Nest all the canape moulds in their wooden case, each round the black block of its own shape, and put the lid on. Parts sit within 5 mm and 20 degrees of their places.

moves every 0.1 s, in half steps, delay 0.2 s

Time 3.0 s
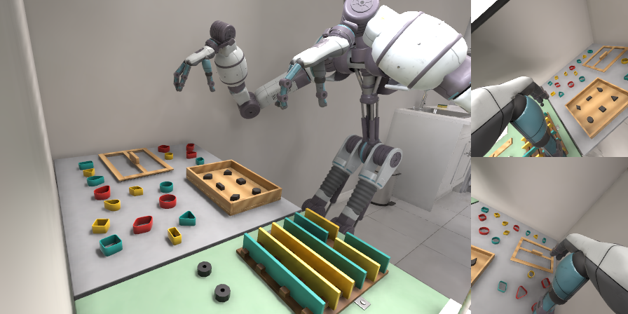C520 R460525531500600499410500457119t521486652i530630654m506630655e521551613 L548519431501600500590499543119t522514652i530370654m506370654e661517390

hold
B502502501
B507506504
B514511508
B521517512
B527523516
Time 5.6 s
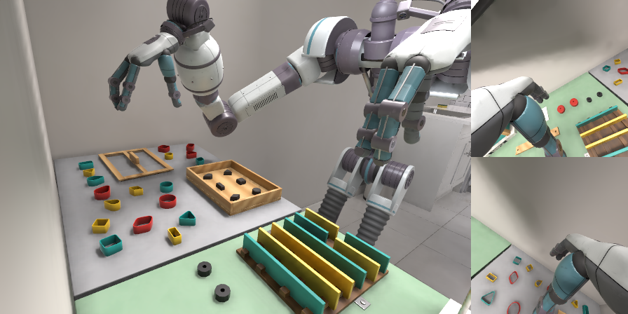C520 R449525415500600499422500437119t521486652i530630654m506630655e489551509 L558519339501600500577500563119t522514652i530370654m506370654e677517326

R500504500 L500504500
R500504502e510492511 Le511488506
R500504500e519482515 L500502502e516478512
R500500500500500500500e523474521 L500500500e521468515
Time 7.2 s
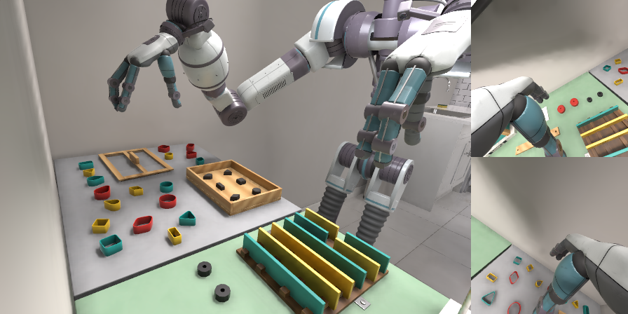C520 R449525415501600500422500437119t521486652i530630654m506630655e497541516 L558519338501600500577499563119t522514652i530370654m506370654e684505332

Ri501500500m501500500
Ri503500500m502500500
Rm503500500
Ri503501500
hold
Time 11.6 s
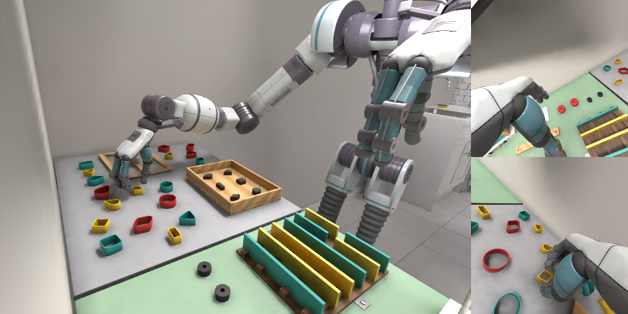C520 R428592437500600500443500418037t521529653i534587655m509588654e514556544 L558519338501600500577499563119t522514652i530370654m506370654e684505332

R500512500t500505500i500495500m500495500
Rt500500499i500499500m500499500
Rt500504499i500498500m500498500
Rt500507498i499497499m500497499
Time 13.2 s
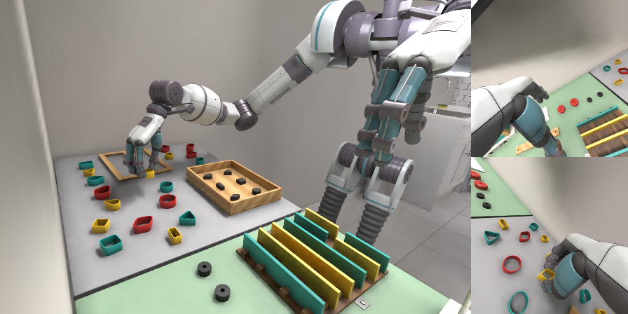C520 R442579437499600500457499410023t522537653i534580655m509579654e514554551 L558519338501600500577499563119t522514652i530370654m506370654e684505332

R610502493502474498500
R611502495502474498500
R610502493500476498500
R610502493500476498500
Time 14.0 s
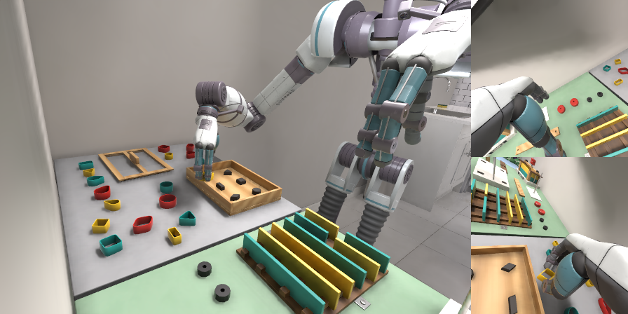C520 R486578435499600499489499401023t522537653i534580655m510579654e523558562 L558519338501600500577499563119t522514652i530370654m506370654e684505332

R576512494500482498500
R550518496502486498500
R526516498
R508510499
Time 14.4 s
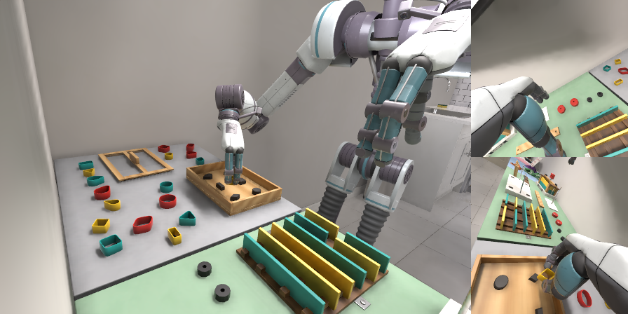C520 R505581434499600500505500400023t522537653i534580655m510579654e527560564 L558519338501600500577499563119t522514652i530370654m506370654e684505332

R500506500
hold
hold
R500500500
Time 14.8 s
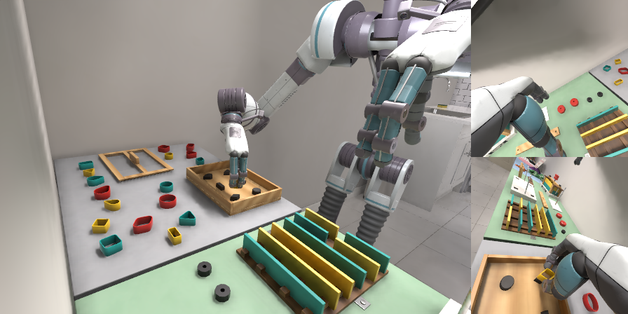C520 R506582434500600500506500400023t522537653i534580655m510579654e528560564 L558519338501600500577499563119t522514652i530370654m506370654e684506332

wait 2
R499510496498496500500
R499520494496494499500
R499524492496492499500
R499520492498492498500
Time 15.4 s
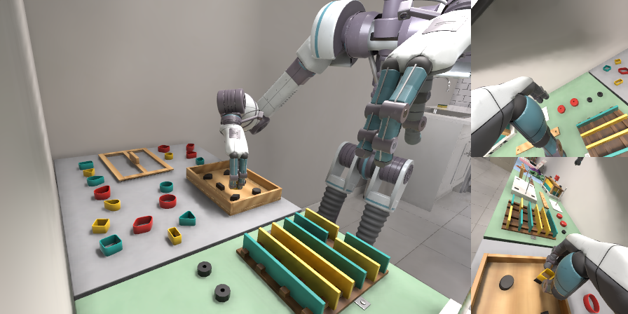C520 R506584434501600499508498400023t522537653i534580655m510579654e529561565 L558519338501600500577499563119t522514652i530370654m506370654e684506332

R499516496
R500510498
R500510500
R500514500
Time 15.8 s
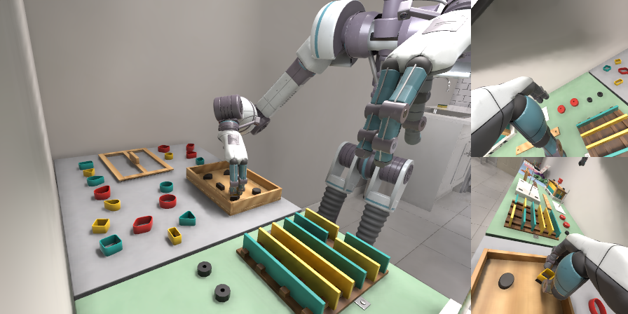C520 R506588433501600498511498401023t522537653i534580655m510579654e529561564 L558519338501600500577499563119t522514652i530370654m506370654e684506332

R500518500
R500518500
R500514500
R500510500
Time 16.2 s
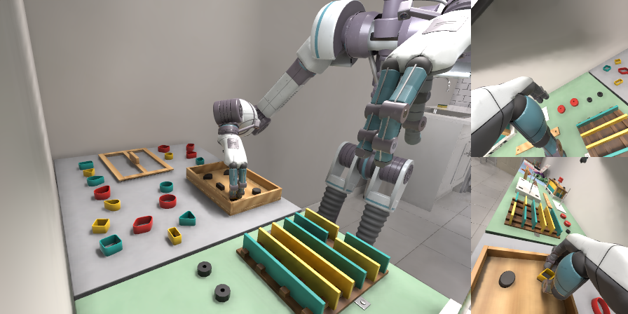C520 R506591432501600498511497401023t522537653i534580655m510579654e530562565 L558519338501600500577499563119t522514652i530370654m506370654e684506332

hold
R502502500
hold
hold
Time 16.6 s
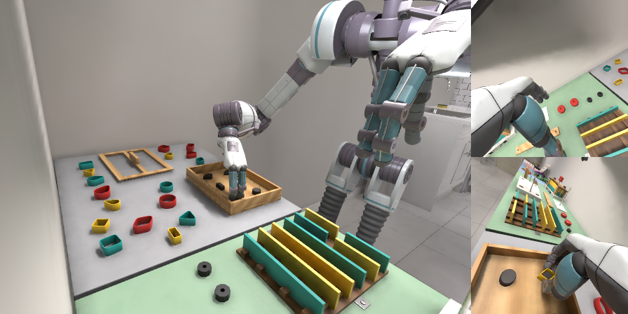C520 R506592432501600498511497401023t522537653i534580655m510579654e530562565 L558519338501600500577499563119t522514652i530370654m506370654e684506332

hold
Rt500504499i500498499m500498499
Rt499500500i500499500m500499500
Rt500499500i500501500m500501500
Rm500501500
Rt500499500i500502500m500501500
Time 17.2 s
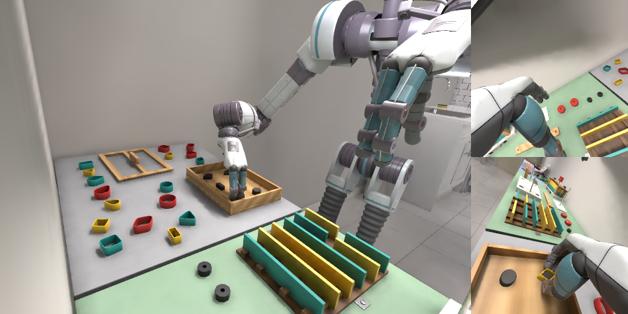C520 R506592432501600498511497401025t522535653i534581655m510580654e530562565 L558519338501600500577499563119t522514652i530370654m506370654e684506332

Ri500502500m500502500
Rt500496500i500504500m500504500
hold
Rm500503500
hold
R500490502t500499500
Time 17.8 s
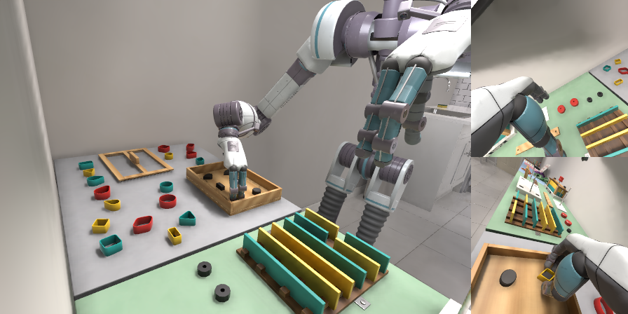C520 R506593432501600498511497401033t521531653i534585655m510585654e530562565 L558519338501600500577499563119t522514652i530370654m506370654e684506332

R500470502
R492452501500506500500t500496500i500503500m499503500e491496495
R480442503500518500500t500494500i500506500m499506500e495498495
R463450508500528500500e498500498
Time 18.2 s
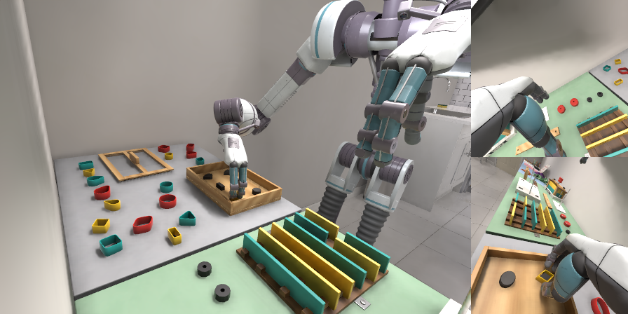C520 R506587433501600497510497400035t521530653i534586655m509586654e529561564 L558519338501600500577499563119t522514652i530370654m506370654e684505332

R444466515500534500500m500503500
R434484516500538500500
R428492517500540500500
R428498517500540500500
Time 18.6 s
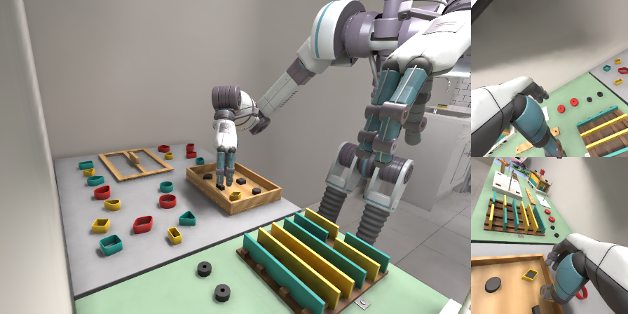C520 R495579435501600497486497401046t521525653i534591655m509591654e529561564 L558519338501600500577499563119t522514652i530370654m506370654e684506332

R430500519500538502500
R430500519500538502500
R428502519500538502500
R428502517500540502500
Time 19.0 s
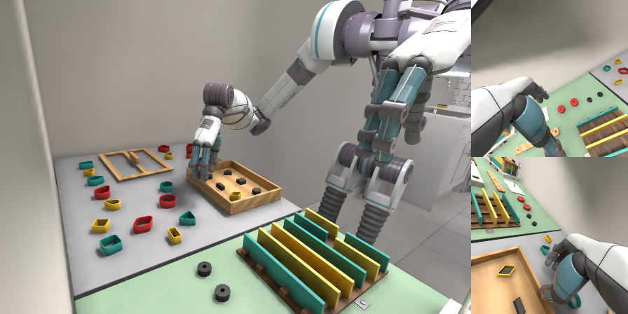C520 R479578439501600496458497409046t521525653i534591655m509591654e530562563 L558519338501600500577499563119t522514652i530370654m506370654e684505332

R428500517502540502500
R428500517502538500500
R428500517500538502500
R428502517500538502500
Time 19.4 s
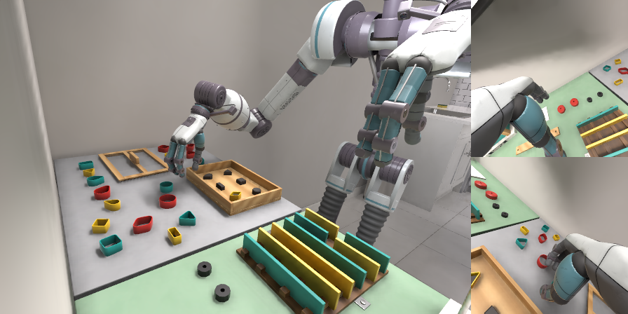C520 R466579442500600497436498423046t521525653i534591655m509591654e531564560 L558519338501600500577499563119t522514652i530370654m506370654e684505332

R430502517502538502500
R428500517502540502500
R427500515500540502500
R429500515500538502500
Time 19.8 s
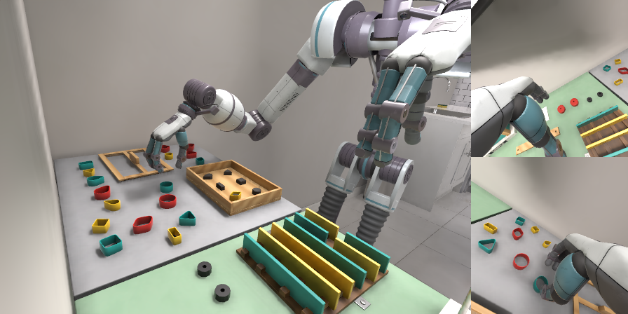C520 R448579446500600497415498447046t521525653i534591655m509591654e529566552 L558519338501600500577499563119t522514652i530370654m506370654e684505332

R430500517502538502500
R428500517502540502500
R428500517502540502500
R428500517502538502500
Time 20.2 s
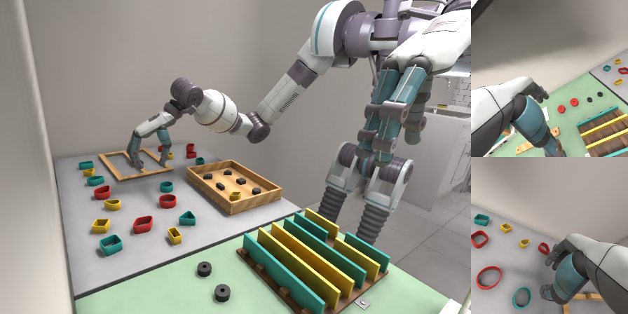C520 R433579450499600497404499474046t521525653i534591655m509591654e526566542 L558519338501600500577499563119t522514652i530370654m506370654e684505332

R427500515502538500500
R427500515502538500500
R428500517502538502500
R428500517502538502500
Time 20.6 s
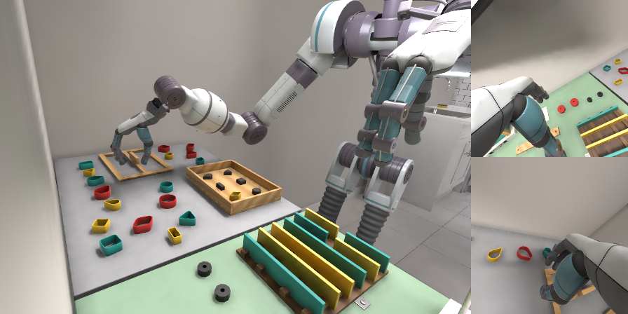C520 R417579453500600498400500502046t521525653i534591655m509591654e521563531 L558519338501600500577499563119t522514652i530370654m506370654e684505332

R428500517502540502500
R428498517502540502500
R427500515502538502500
R425500515502538502500
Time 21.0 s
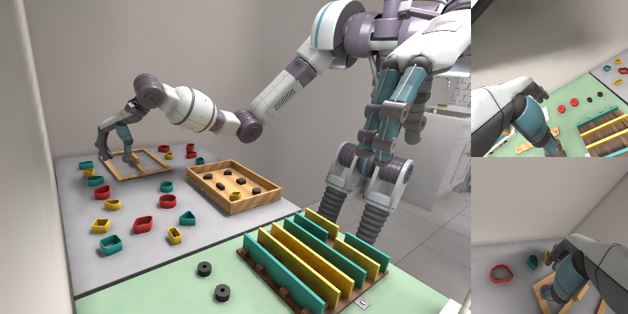C520 R402579457500600499405500531046t521525653i534591655m509591654e514558519 L558519338501600500577499563119t522514652i530370654m506370654e684505332

R427502515502538502500
R429508515502538502500
R430516517502538502500
R444526515502534502500
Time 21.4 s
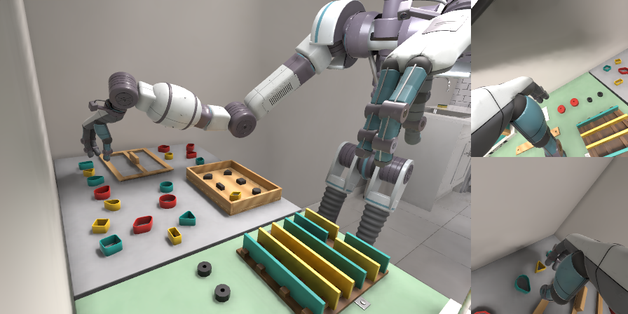C520 R387579460500600499417500556046t521525653i534591655m509591654e505548507 L558519338501600500577499563119t522514652i530370654m506370654e684505332

R467536507502524502500
R486534502502512502500
R496518501500504502500
hold
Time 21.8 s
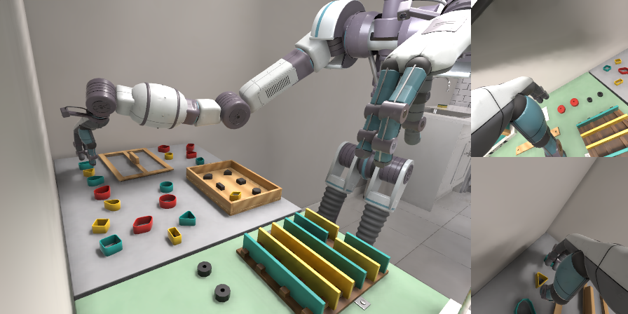C520 R379586462500600500429500570046t521525653i534591655m509591654e500540500 L558519338501600500577499563119t522514652i530370654m506370654e684505332

hold
hold
hold
R500520498
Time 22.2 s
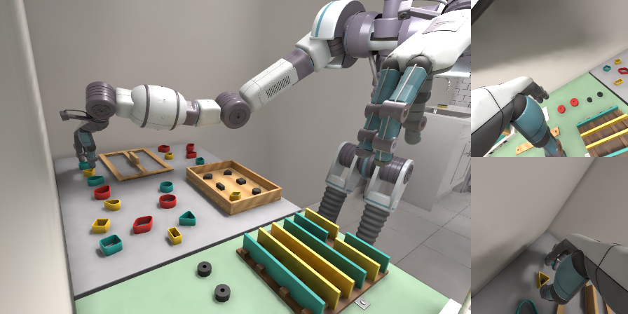C520 R378587463499600500429499571046t521525653i534591655m509591654e500540499 L558519338501600500577499563119t522514652i530370654m506370654e684505332

R502540498500498498500t500502500i500498500m500498500
R502544498t500505500i500495500m500495500
R500532498
R500520498t500504500i500495500m500495500
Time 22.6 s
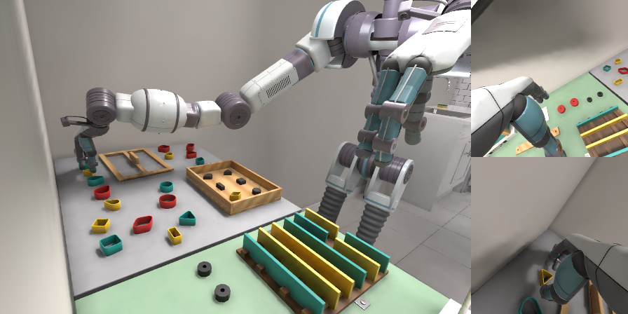C520 R379593462500600500429500570042t521527653i534589655m509589654e500540498 L558519338501600500577499563119t522514652i530370654m506370654e684506332

R500514500t500503500i500495500m500495500
Rt500503500i500495500m500495500
Rt500503500m500497500
Rt500501500i499500500m500500499
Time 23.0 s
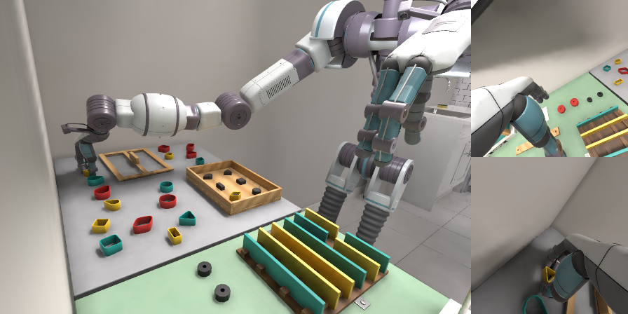C520 R378596462500600500429500570032t522531653i534583655m509583655e500540498 L558519338501600500577499563119t522514652i530370654m506370654e684505332

Rt500504499i499499499m500499499
Rt501508498i499497499m500497499
Ri500496499m500496499
R500496500t500508499i500495499m500495499
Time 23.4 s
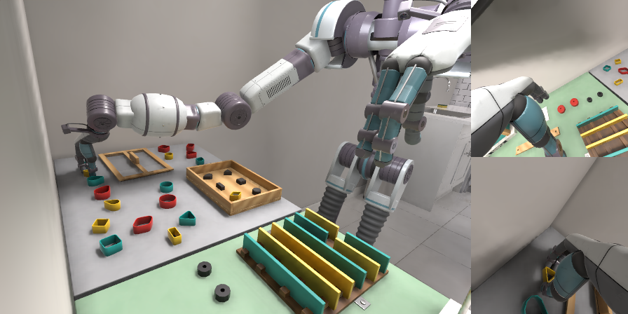C520 R378596462500600500429500570030t522532653i533583654m509583654e501540498 L558519338501600500577499563119t522514652i530370654m506370654e684505332

R502474500500498500500t500507499
R502452502500496500500
R510438502500482500500
R527440504500468500500e515534556
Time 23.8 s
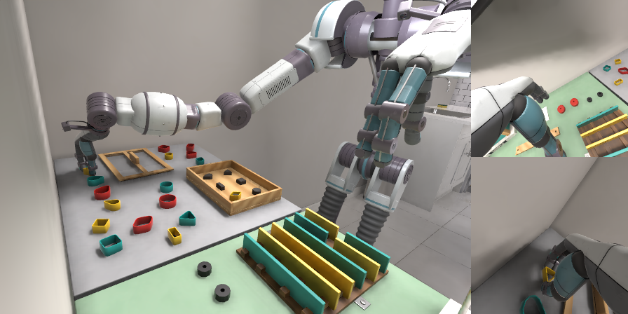C520 R379591462500600500428500569030t521532653i534582654m509582654e501541499 L558519338501600500577499563119t522514652i530370654m506370654e684505332

R546454509500462498500
R558468511500460498500
R566482510500460498500
R570492509500460498500
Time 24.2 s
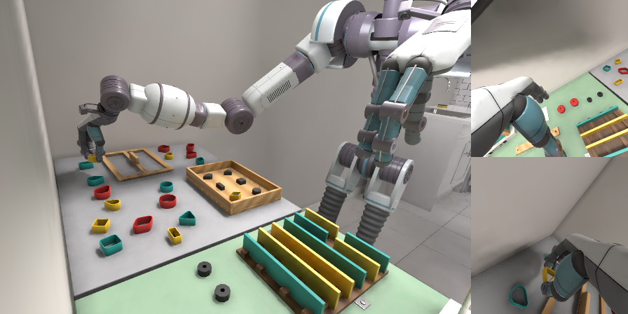C520 R387580464500600500412500548029t521532653i534582654m509582654e506550512 L558519338501600500577499563119t522514652i530370654m506370654e684505332

R573498511500460498500
R573502511500460498500
R571502511500462498500
R571502511498462498500
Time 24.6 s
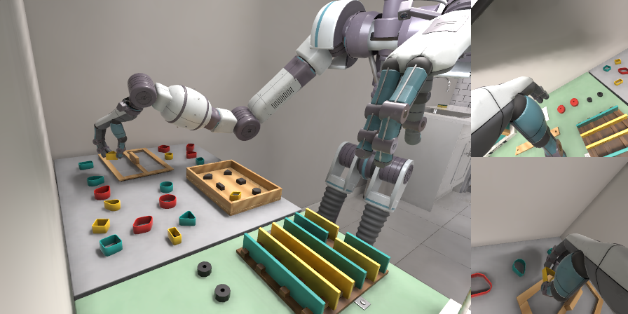C520 R400579466499600501403499524029t521532653i534582654m509582654e513557524 L558519338500600500577499563119t522514652i530370654m506370654e684505332

R571502511498460498500
R573504511499460496500e534512578
R573502511499460496500
R571502511500460498500
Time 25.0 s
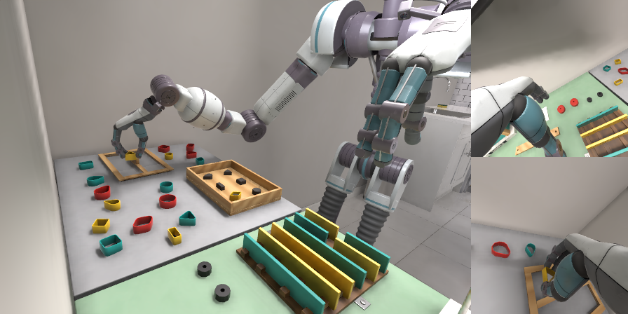C520 R417579468499600501400499492029t521532653i534582654m509582654e524564544 L558519338500600500577499563119t522514652i530370654m506370654e684505332

R571502511498460498500
R571502511497460496500
R571502511500460498500
R570502509500460498500
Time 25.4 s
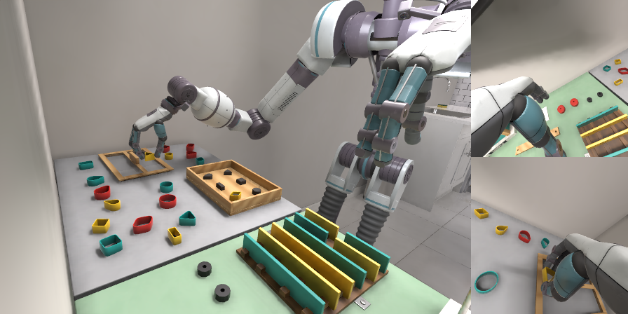C520 R432579471499600500407499463029t521532653i534582654m509582654e531564560 L558519338500600500577499563119t522514652i530370654m506370654e684506332

R573504511499462496500
R571502511499462496500
R571502511500460498500
R571502511498460498500
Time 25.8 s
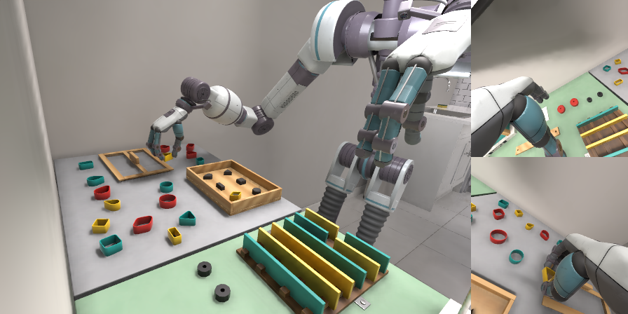C520 R448579473499600501421500438029t521532653i534582654m509582654e536561573 L558519338500600500577499563119t522514652i530370654m506370654e684506332

R571502511497460496500
R571502511499460496500
R571502511500460498500
R571502511500460498500
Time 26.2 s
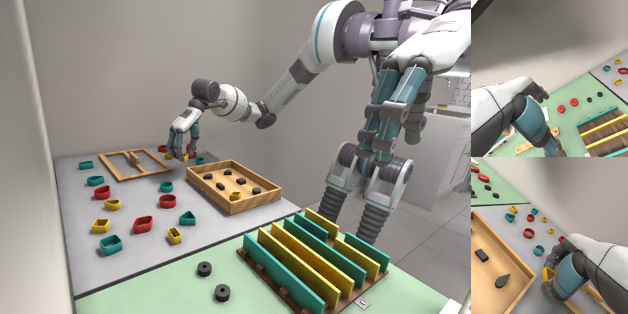C520 R461579475499600500440500420029t521532653i534582654m509582654e540558583 L558519338500600500577499563119t522514652i530370654m506370654e684506332

R571502511500460498500
R571502511499462496500
R571502511499462496500e512474537
R571502511500460498500e511476533
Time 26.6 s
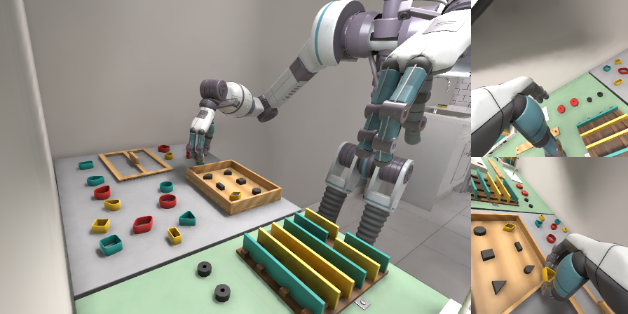C520 R478579478499600500469500405029t521532653i534582654m509582654e543549597 L558519338500600500577499563119t522514652i530370654m506370654e684506332

R570504509500460498500
R568508510500462498500
R558512509500466498500
R546518507499472496500
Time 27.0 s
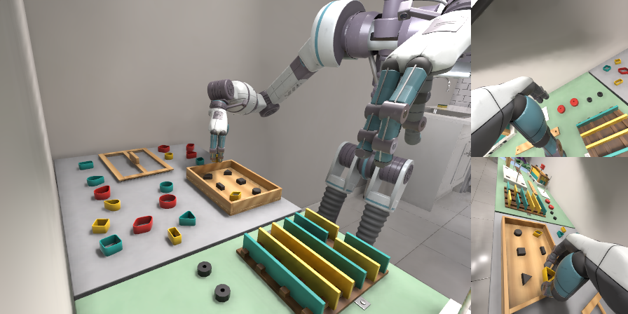C520 R491579480499600500494500400029t521532653i534582654m509582654e545545602 L558519338501600500577499563119t522514652i530370654m506370654e684505332

R525516504499482496500
R507512503
hold
R500504500
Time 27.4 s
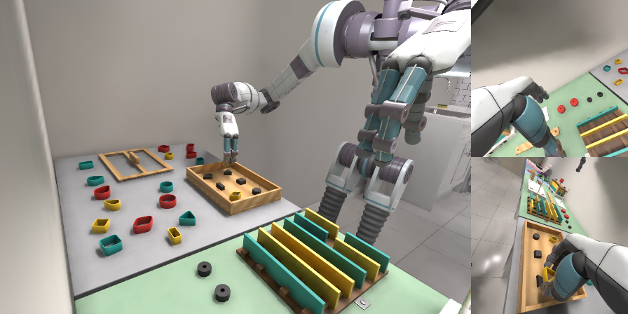C520 R499583482500600499511499401029t521532653i534582654m509582654e545542606 L558519338501600500577499563119t522514652i530370654m506370654e684505332

hold
hold
hold
R502518500502502502500
R504536497505502503500
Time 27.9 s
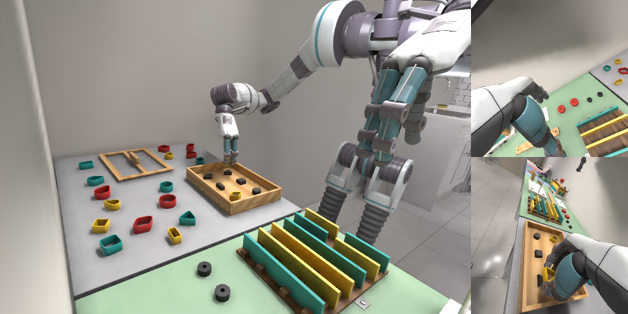C520 R499583482500600499511499401029t521532653i534582654m509582654e545542606 L558519338501600500577499563119t522514652i530370654m506370654e684505332

R504534497
R500520500
R500516502
R502518500e509510495
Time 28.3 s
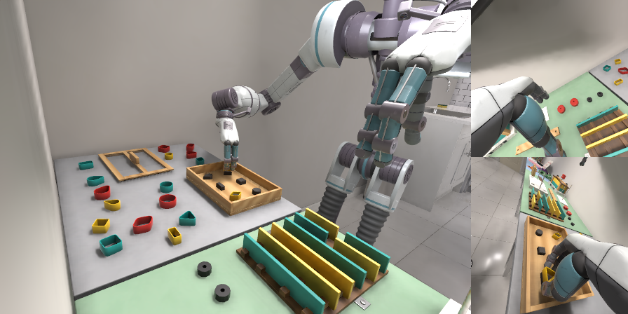C520 R500589481499600501510501401029t521532653i534582654m509582654e546543605 L558519338501600500577499563119t522514652i530370654m506370654e684506332

R500516500e509510495
R500510500
hold
R500504500
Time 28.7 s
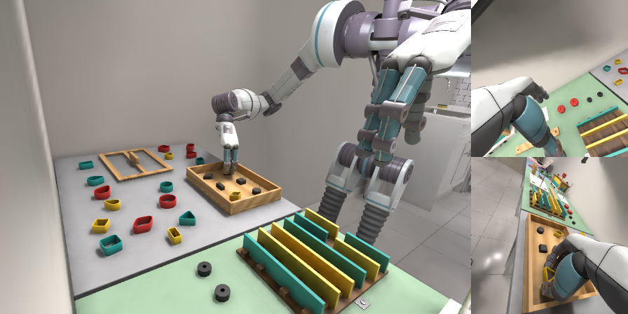C520 R499592482499600501510501401029t521532653i534582654m509582654e548545604 L558519338501600500577499563119t522514652i530370654m506370654e684505332

R500502500
hold
hold
hold
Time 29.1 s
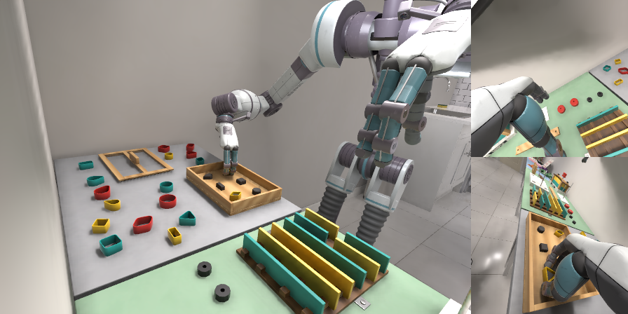C520 R500593482499600501510501401029t521532653i534582654m509582654e548545604 L558519338501600500577499563119t522514652i530370654m506370654e684505332

Rt500504499i500498500m500498499
Rt500501500i500499500m500499500
Rt500499500i500501500m500501500
Rm500501500
Rt500499500i500502500m500502500
Rt500499500
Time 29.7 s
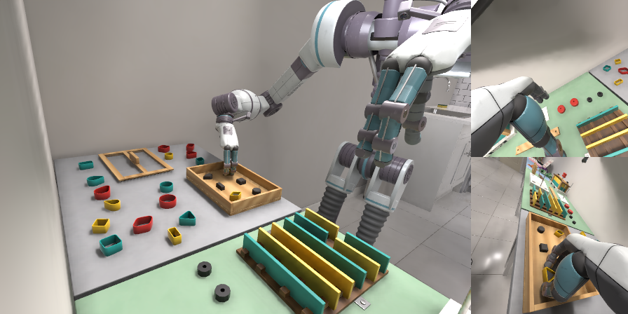C520 R500593482499600501510501401032t521530653i534583654m509583654e548545604 L558519338501600500577499563119t522514652i530370654m506370654e684505332

Rt500495500i500505500m500505500
Rt500496500
Rt500498500m500504500
Ri500502500m500502500
R500488500
R500470500m500501500
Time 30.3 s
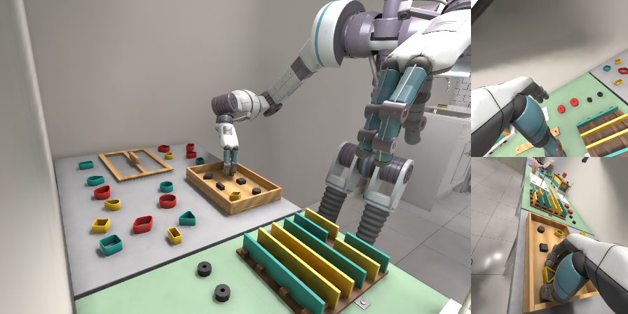C520 R500593482499600501510501401041t521527653i534588654m509588654e548545604 L558519338501600500577499563119t522514652i530370654m506370654e684505332

R491452505500506500500t500498500i500502500m500502500
R474442516500516500500m500502500
R454450529500526500500e504490512
R433470541500532500500e513498508
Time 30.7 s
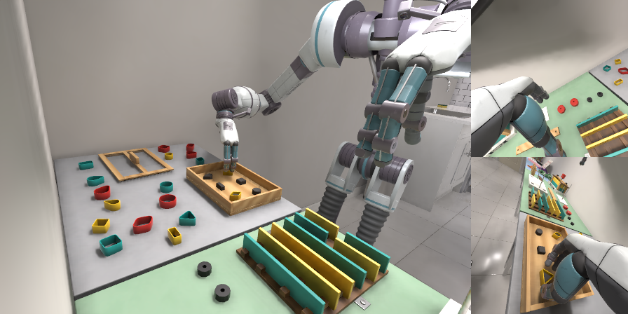C520 R499587482499600501508501400042t521527653i534589654m509590654e547543605 L558519338501600500577499563119t522514652i530370654m506370654e684505332

R422488546500536500500
R416496549500536500500
R418502549500536500500
R418500549500536502500
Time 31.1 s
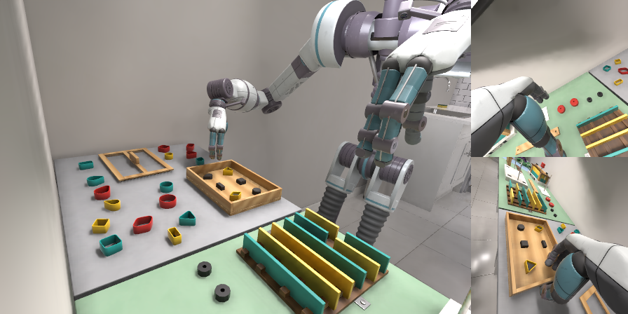C520 R486579490499600501486501401045t521525653i534591654m509591654e548542607 L558519338500600500577500563119t522514652i530370654m506370654e684505332

R418500549500536502500
R416500549500536502500e504516489
R416500547500536502500
R416502549500536502500
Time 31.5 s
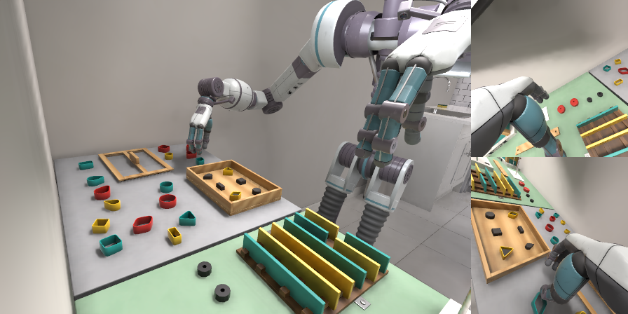C520 R466579501500600500458501409045t521525653i534591654m509591654e550544607 L558519338500600500577499563119t522514652i530370654m506370654e684505332

R416502549500536502500
R418504549500536502500
R422510546500534502500
R426518544500534502500
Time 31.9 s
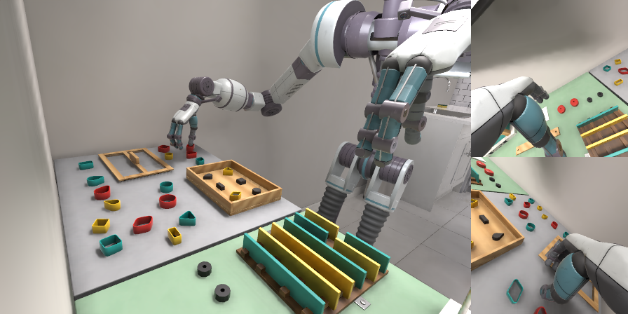C520 R448579512501600500435500424045t521525653i534591654m509591654e548546604 L558519338501600500577499563119t522514652i530370654m506370654e684505332

R442530533500528502500
R468538517500518502500
R489534506
R498518500502502502500
